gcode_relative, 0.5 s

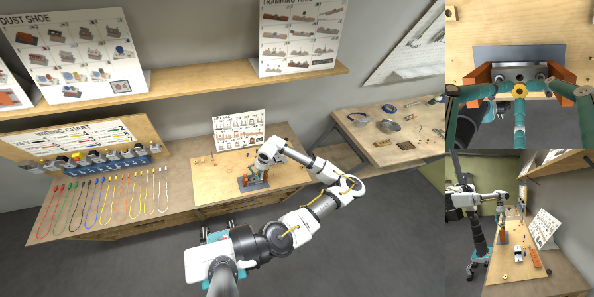R 381 -320 158, 1 0 -100, -52 -85 0, 18, tips 0 -15 198, 13 8 199, -13 8 198. Base. Camera 48 -25 1084, 53 -11 -84, -21 -98 -1

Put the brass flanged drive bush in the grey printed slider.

G91 G1 X-0.3 Y0.2 Z-10.1 A0.1 B0.2 C0.1 S2.9
M100 (thumb) 0.0 -3.7 1.6
M100 (index) 5.2 2.4 2.8
M100 (middle) -4.0 1.9 2.4
